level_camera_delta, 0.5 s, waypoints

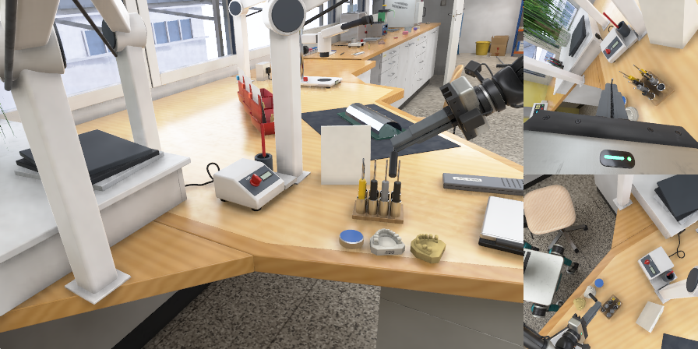R 275 301 776, -83 52 19, 55 77 31, 3. Camera 510, -3 42 91, 100 7 0

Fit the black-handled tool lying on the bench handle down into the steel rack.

R596516529588479514501
